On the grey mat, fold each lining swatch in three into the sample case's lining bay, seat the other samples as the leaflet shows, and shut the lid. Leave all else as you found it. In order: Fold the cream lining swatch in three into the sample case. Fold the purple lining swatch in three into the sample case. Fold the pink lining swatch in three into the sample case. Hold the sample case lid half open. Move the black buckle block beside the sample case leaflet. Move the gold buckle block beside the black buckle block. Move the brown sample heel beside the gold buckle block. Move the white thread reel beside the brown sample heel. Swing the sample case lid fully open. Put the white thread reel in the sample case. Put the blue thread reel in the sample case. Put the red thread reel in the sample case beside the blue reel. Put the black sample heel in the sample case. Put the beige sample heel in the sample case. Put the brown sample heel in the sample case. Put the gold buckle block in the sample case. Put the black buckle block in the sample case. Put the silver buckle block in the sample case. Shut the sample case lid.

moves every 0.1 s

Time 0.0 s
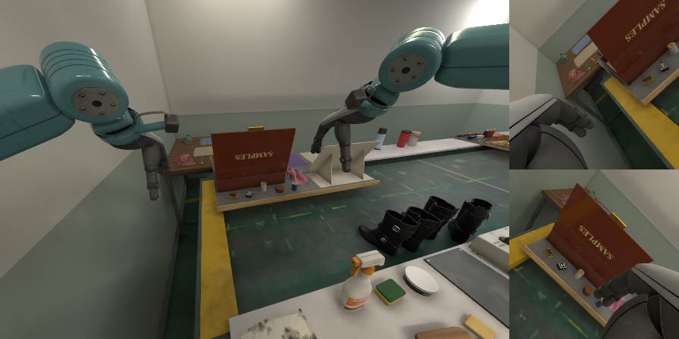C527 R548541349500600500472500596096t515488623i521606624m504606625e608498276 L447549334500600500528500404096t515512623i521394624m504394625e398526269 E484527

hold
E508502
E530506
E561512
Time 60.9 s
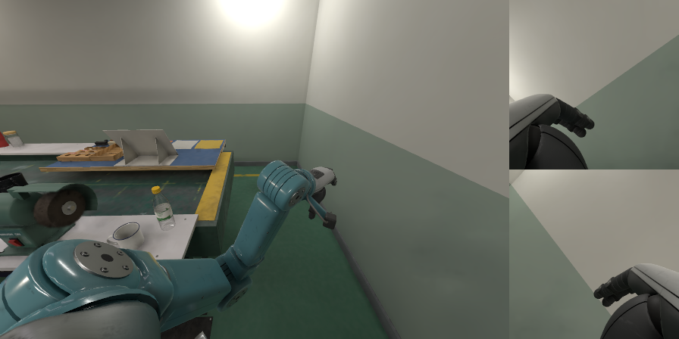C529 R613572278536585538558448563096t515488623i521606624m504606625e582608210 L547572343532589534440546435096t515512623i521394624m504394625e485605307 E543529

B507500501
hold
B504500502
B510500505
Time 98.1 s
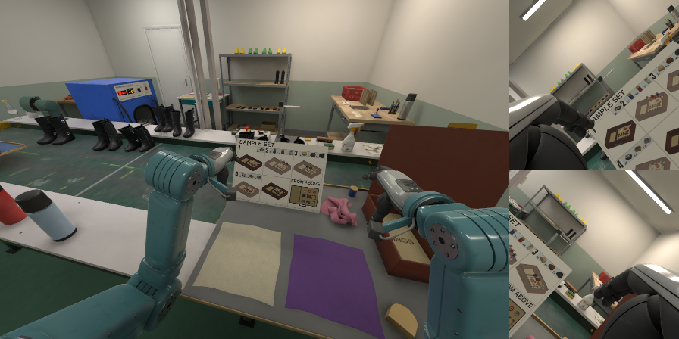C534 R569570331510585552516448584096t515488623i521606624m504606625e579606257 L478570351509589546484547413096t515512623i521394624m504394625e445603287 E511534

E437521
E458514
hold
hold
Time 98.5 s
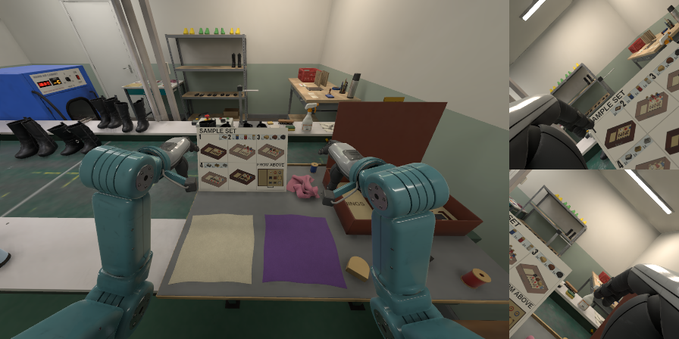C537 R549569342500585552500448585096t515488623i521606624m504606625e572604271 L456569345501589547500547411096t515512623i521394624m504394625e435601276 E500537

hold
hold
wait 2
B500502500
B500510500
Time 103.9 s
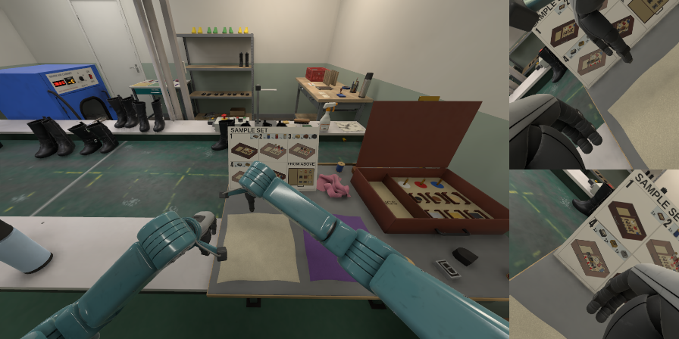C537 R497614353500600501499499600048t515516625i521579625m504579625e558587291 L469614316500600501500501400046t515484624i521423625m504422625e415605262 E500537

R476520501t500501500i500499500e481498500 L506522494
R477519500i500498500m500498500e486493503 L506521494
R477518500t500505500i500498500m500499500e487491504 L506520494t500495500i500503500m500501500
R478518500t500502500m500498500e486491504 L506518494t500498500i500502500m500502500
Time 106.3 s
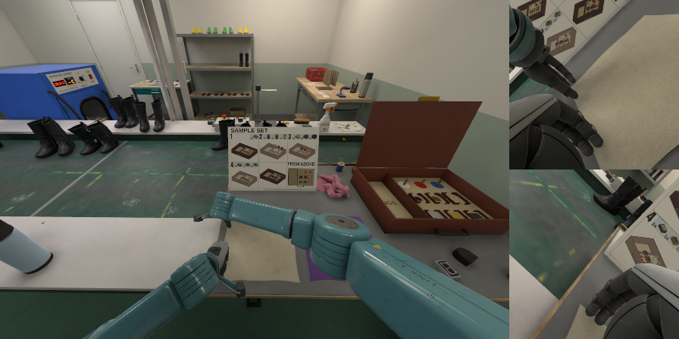C537 R477639354500600500500500600040t515519624i521575625m504575625e541576294 L476639309500600499500499400040t515481624i521426625m504426625e416611249 E500537

hold
R500500500
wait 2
R500501500 L500501500
R500502500 L500502500
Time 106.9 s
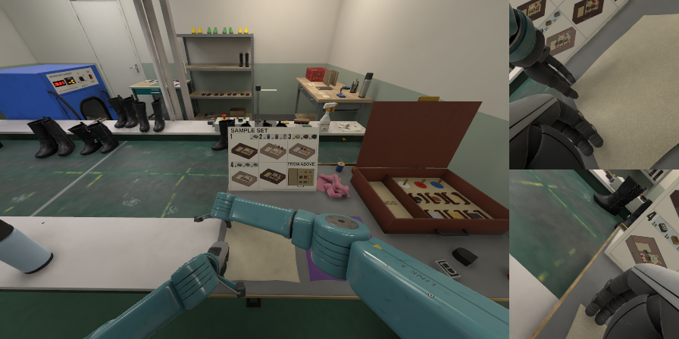C537 R477639354500600500500500600040t515519624i521575625m504575625e541576294 L477639309500600499500499400040t515481624i521426625m504426625e416611249 E500537

R500503500 L500503500
R500503500 L500503500
R500503500 L500503500
R500503500 L500503500
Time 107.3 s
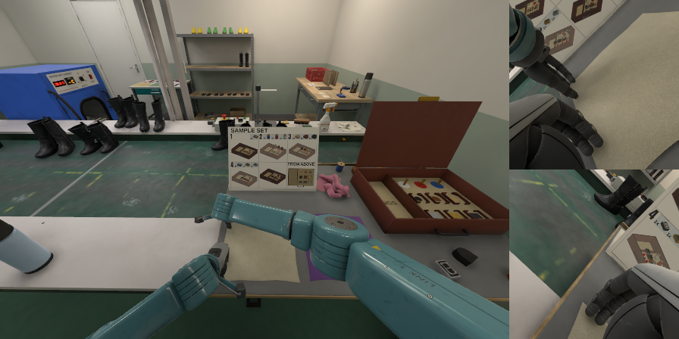C537 R477640354500600500500500600040t515519624i521575625m504575625e540577294 L477640309500600499500499400040t515481624i521426625m504426625e416611248 E500537

R500503500
R500503500 L500501500
R500503499 L500501500
R500504499t500502500i500498500m500498500 L499502500t500498500i500502500m500502500
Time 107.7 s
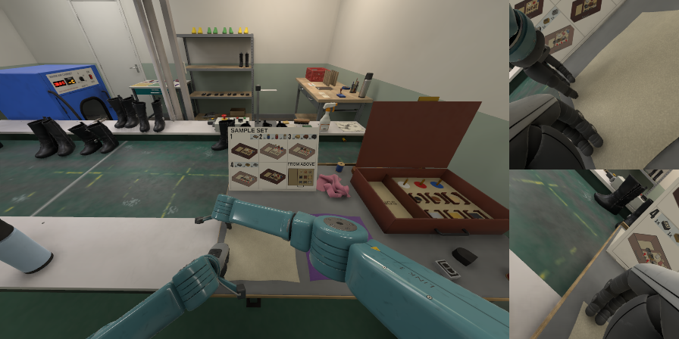C537 R477641354500600500500500600040t515519624i521575625m504575625e540577293 L477641309500600499500499400040t515481624i521426625m504426625e415611248 E500537

R500503498t500505500i500497500m500499500 L499501501t500495500i500503500m500501500
Rt501517497i500490498m500495499 L500502502t500498500i500502500m500501500
R500503497t503529492i500481495m500491497 L500502503t500495500i500504500m500501500
R500503497t504534488i499477494m500487497 L500502503t501482496i500512498m500507499
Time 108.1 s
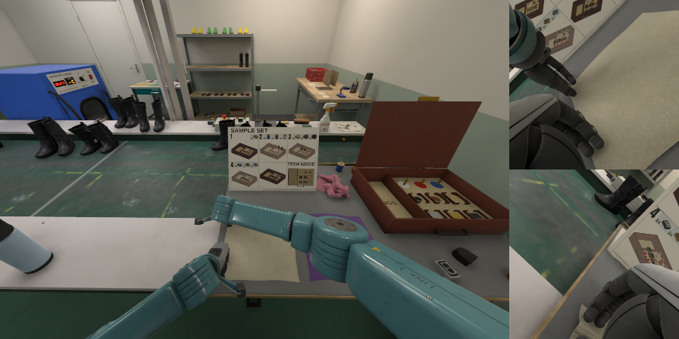C537 R477641353500600500500500600010t517539620i521561622m504568623e540577293 L477641310500600500500500400033t515477624i521429625m504428625e415611248 E500537

R500503497t503525490i499483495m500488497 L500502503t503469490i499520494m500511497
R500502497i500488496m500491498 L500502502t503468487i499522492m500513496
R500502497t501511496i500489496m500495499 L500501502t502478491i499516494m500511497
R500503497t501508497i500489497m500497500 L500501502t501492497i500508498m500506499
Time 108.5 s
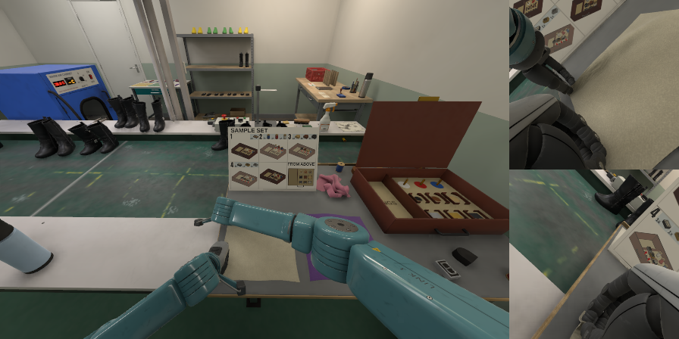C537 R477641352500600500500500600000t517547618i521559623m504559621e541578293 L476642311500600499500499400000t516451617i520443622m504442621e416611249 E500537

R500503496t500507498m500498501 L500501503t499518507i501493504m500496504
R501503496t500507498i499488497m500497501 L500501503t500509505i501497502m500495503
R500504496 L500502503t499513505i501493503m500496503
R500504496t501511496i499485495m500495499 L500503503t500500501i500497501m500498501
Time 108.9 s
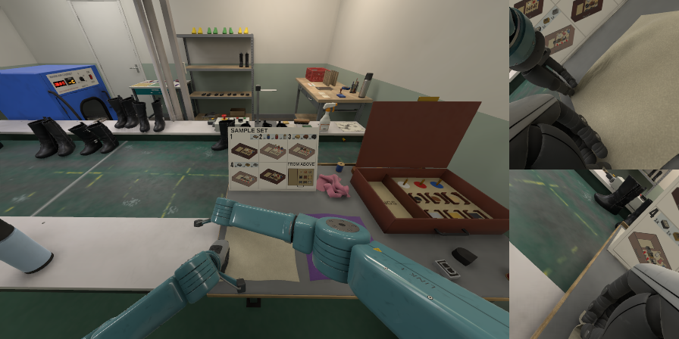C537 R477641352500600500500500600000t516546619i520559624m504558623e541578293 L476641312500600500500500400006t515462623i521442624m504440624e416611250 E500537

R500504495t502513494i500484494m500494498 L500503503t501487496i500506498m500503499
Rt502516492i500481492m501493497 L500503503500500500500t503475489i499514494m500507497
R499504496t503519490i499479491m501493497 L499502504t504470485i499516493m500509496
R499504495t502520489i498479491 L499501503t504478488
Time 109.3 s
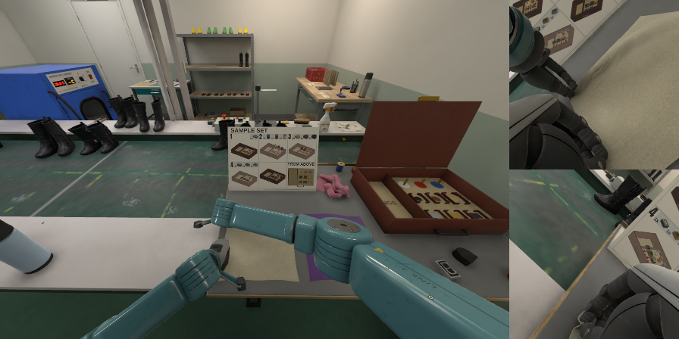C537 R477641351499600500500500600000t516548619i522558624m504555623e542578293 L476642313500600499500499400000t514452619i521446622m504446621e416611250 E500537

R499503495m500493497 L499501503i499514494
R500500500500500500500i498479491 L500500500t501511505i500493503m500495504
Rt503518490m500493497 Lt501507505i501496503m500498504
Rt504518491m501492497 Lt501505504m500499503
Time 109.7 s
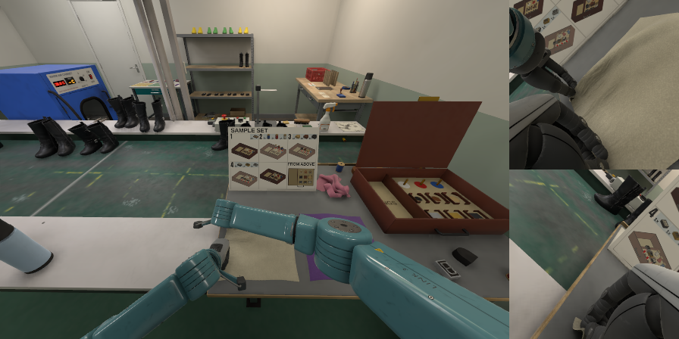C537 R477641350499600501500499600000t513550618i519554624m504556623e543579293 L477641313500600500500500400000t514458623i521445624m504445624e416611250 E500537

Ri500482491 Lt501499502i501499502m500502502
Rt506518491i501481491m501491496 Lt501498501i500501501m500503501
Rm501490496 Lt501496501i500502501m500504501
Rt505519489 Lt501495500i500504501m500505500
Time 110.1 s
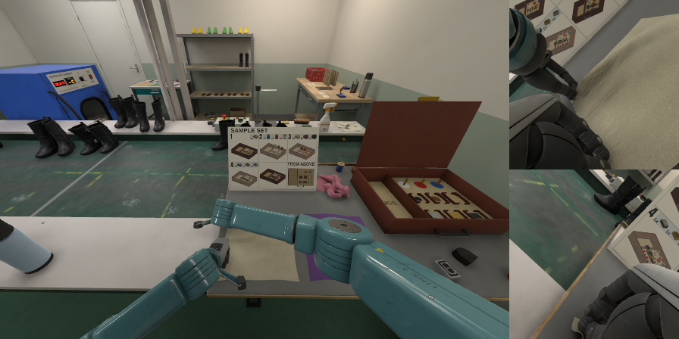C537 R477641350499600501500499600000t513551619i522551623m504556624e543579293 L477641313500600500500500400000t514458626i521445626m504447626e416611250 E500537

Rm501489495 Li500504500m500506500
Ri498484492 Lt501498499m500502499
L500501498t501508498i500496499m500495499
L500498498t501505499i500499500m500500499
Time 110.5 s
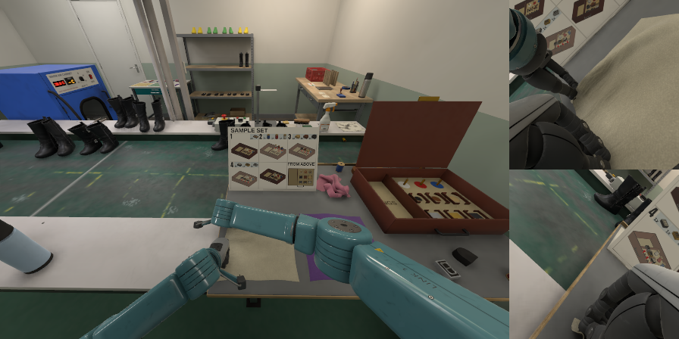C537 R477641350499600500500500600000t513551619i521551623m504557625e543579293 L477641313500600500500500400000t515459625i521446625m504447625e416611250 E500537

L500495499t501507497i500498499m500496499
Rm501488494 L500494500t500502500i500499500m500498500
Ri499484492 L501496500t500506500i500493500m500492500
Rt507519490 Lt500506501i500492500m500492501
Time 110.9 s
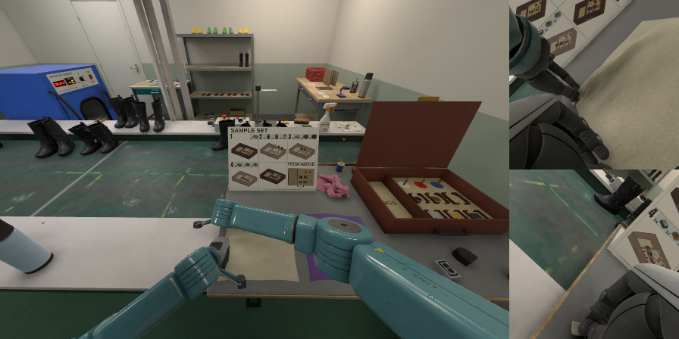C537 R477641350499600501500499600000t512551618i521547622m505558626e543579293 L477639313500600500500500400008t515465624i521442625m504442625e417611251 E500537

L500500500
Rm500486493
hold
Rt507519490m500485493 Lt500501500i500499500m500499500
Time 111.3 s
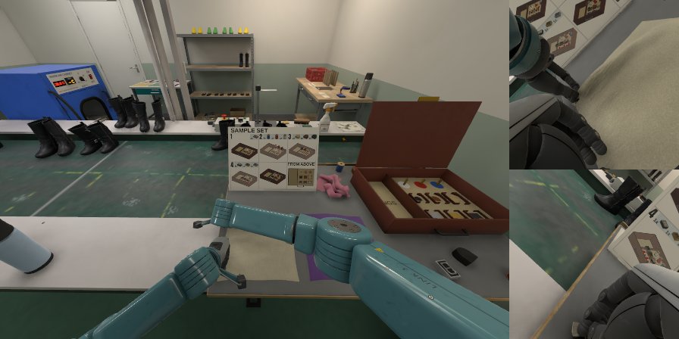C537 R477641350499600501500499600000t512552619i521546622m503558626e543578293 L477639313500600500500500400016t515469624i521438625m504437626e417611251 E500537

Lt500503500i500497500m500497499
Rt507519489
Rt508520489 L501500500m500498500
Lt500502500i500498500m500498500
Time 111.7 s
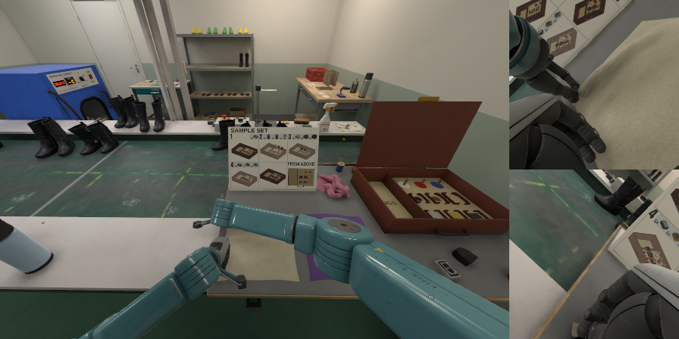C537 R477640350499600501500499600000t511552619i521545621m502558626e543578293 L477639313500600500500500400022t515471624i521435625m504435625e417611251 E500537

Lt500504500i500497500m500497500
Lt500503500
hold
Lt500502500i500498500m500498500
Lt500503500i500497500m500497500
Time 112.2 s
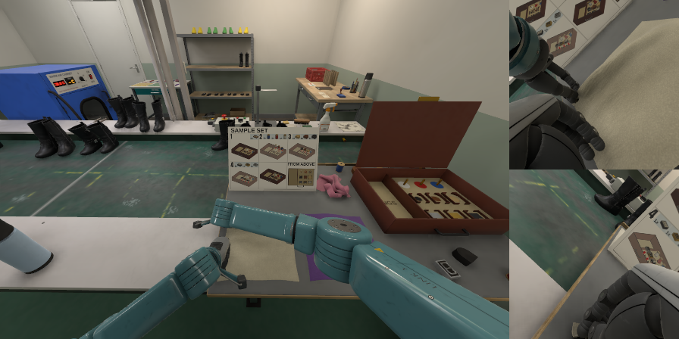C537 R477640350499600501500499600000t511552619i521545621m502559626e543578293 L477639313500600500500500400029t515475624i521431625m504431625e417611251 E500537

L501500500
hold
Lt500502500i500498500m500498500
Lt500504500i500497500m500497500
Li500497500
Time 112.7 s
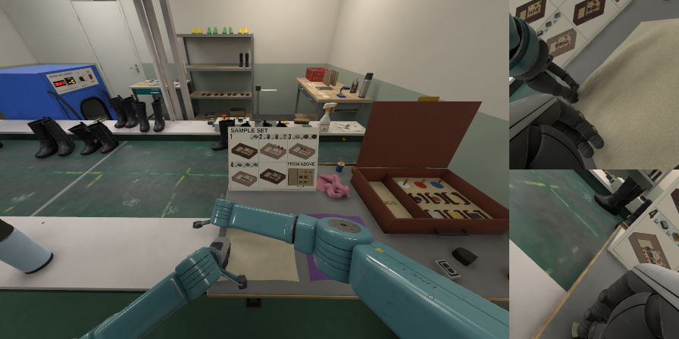C537 R477640350499600501500499600000t511552619i521545621m502559626e543578293 L477639313500600500500500400035t515478624i521428625m504428625e417611251 E500537

hold
Li500498500m500498500
Lt501503500i500497500m500497500
hold
L501500500
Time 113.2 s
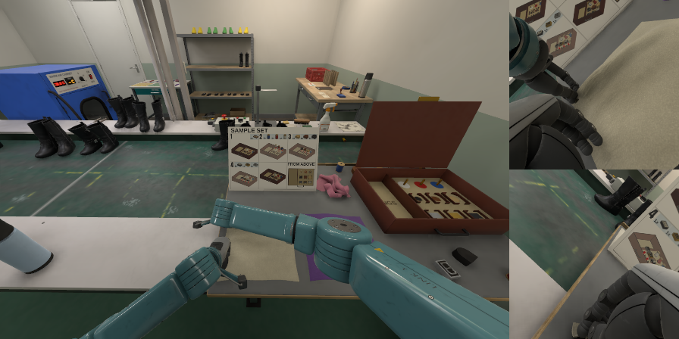C537 R477640350499600501500499600000t511552619i521545621m502559626e543578293 L477639313500600500500500400043t515482624i521424625m504424625e417611251 E500537

Lt500502500i500499500m500499500
Lt500503500i500497500m500497500
hold
hold
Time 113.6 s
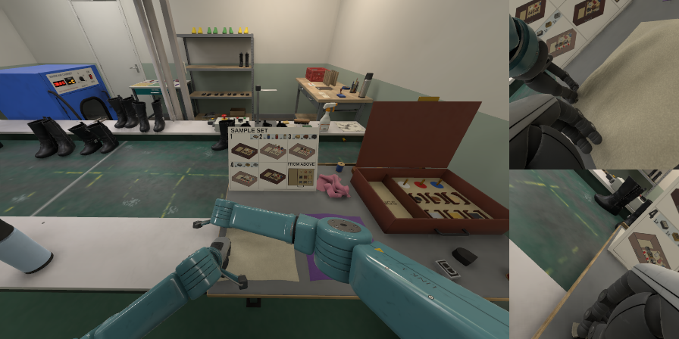C537 R477640350499600501500499600000t511552619i521545621m502559626e543578293 L477639313500600500500500400048t515485624i521421625m504421625e417611251 E500537

L500501500
hold
L500502500
L500504500
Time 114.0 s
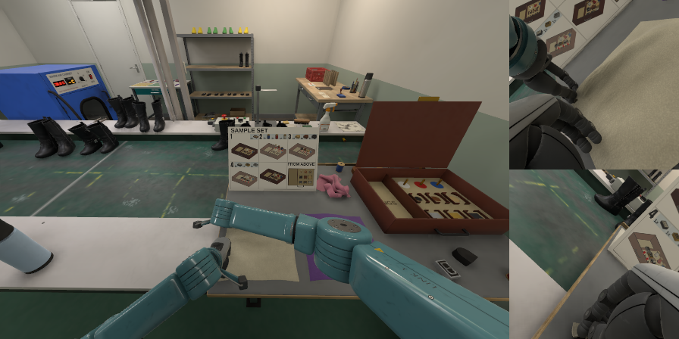C537 R477640350499600501500499600000t511552619i521545621m502559626e543578293 L478639313500600500500500400050t515485624i521421625m504421625e417611251 E500537

L500504500
L500503500
hold
hold
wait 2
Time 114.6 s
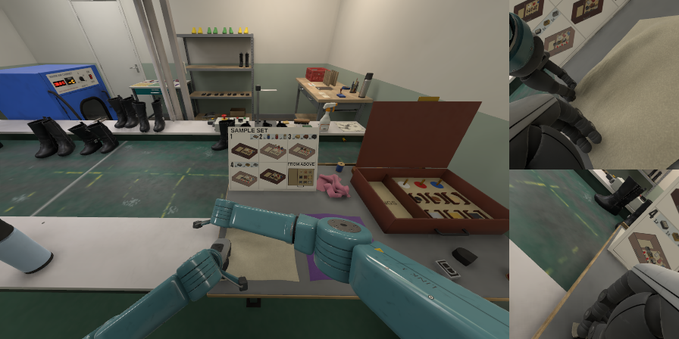C537 R477640350499600501500499600000t511552619i521545621m502559626e543578293 L477640313500600500500500400050t515485624i521421625m504421625e417611250 E500537

L500502501
L500503501
L500504500
L500504500
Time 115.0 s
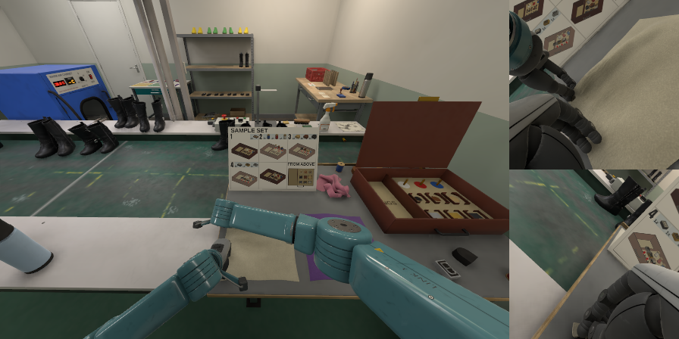C537 R477640350499600501500499600000t511552619i521545621m502559626e543578293 L477641313500600500500500400050t515486624i521421625m504421625e417611250 E500537

L500504500
Lm501499500
Lm501499501
hold
hold
L500503500
Li499499501
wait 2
Lt500499501
hold
Li500498500m500498501
L500504500
Lt500498499i500502499m500501500
